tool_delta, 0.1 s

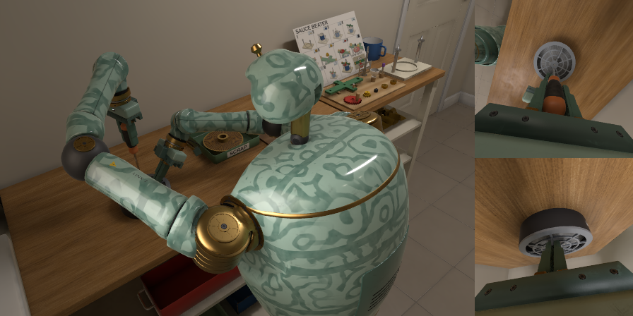R -302 735 899, -51 77 -39, 61 1 -79, 3. L -340 555 867, 0 100 0, -77 0 63, 29. Base. Camera 797, -3 59 80, 100 6 0

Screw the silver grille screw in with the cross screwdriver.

R501500501500500500497 L500501506500500448471 B500500500
